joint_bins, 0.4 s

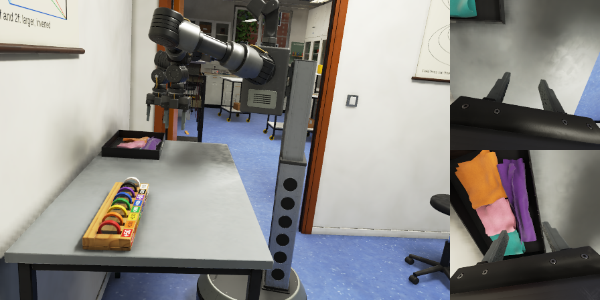R joints 101 -1 -111 81 -69 10 69, 553 -9 148, 6 2 -100, -97 -24 -7, 67. L joints 112 40 -115 138 -70 4 98, 381 258 181, 0 0 -100, -100 -5 0, 56. Torso joints 803. Base. Camera -24 1655 464, 13 -96 -25, -98 -16 9

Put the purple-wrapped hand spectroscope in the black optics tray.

144 148 130 168 124 141 147 192 128 128 128 128 128 128 128 130 128 128 128 128
